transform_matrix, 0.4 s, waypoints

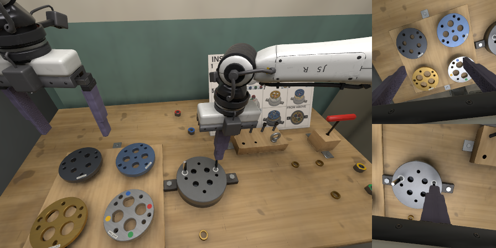R 453 -78 107, 0 0 -100, 14 -99 0, 0. L 420 260 229, 0 0 -100, 0 -100 0, 128. Base. Camera 152 3 501, 73 3 -68, 3 -100 0
right matrix: 0.990 0.144 0.003 0.453 0.144 -0.990 0.004 -0.078 0.003 -0.003 -1.000 0.107; gripper: 0.000
left matrix: 1.000 -0.001 0.003 0.420 -0.001 -1.000 0.003 0.260 0.003 -0.003 -1.000 0.229; gripper: 0.128
base: 0.000 0.000 0.000

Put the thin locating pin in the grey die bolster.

right matrix: 0.989 0.145 0.000 0.451 0.145 -0.989 0.002 -0.080 0.000 -0.002 -1.000 0.079
